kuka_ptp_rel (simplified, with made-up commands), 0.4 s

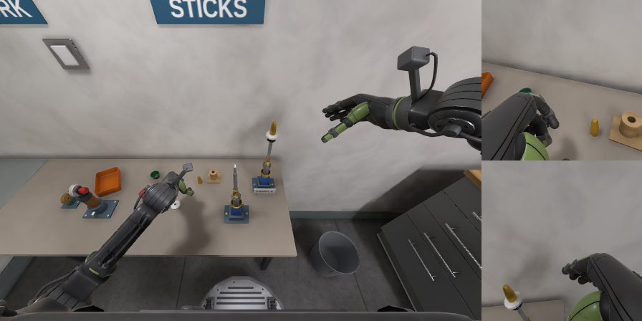R joints 91 79 -75 129 -108 56 -89, 461 -222 404, 23 63 -74, 94 -34 0, 96, tips 15 -12 123, 21 106 124, 4 106 125, -13 107 122, -28 104 102. L joints 8 32 -27 119 0 -78 89, 471 209 101, 31 -33 -89, -73 -69 0, 26, tips 16 -19 106, 16 -75 108, 6 -44 74, -10 -40 66, -22 -39 59. Torso joints 467. Base. Head 0 49. Camera 100 -1 674, 66 0 -75, 0 -100 0

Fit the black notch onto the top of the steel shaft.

L: PTP_REL {A1 2.90, A2 -4.65, A3 0.60, A4 -8.90, A5 -7.25, A6 -6.55, A7 6.87}
L: GRIP(25.8)
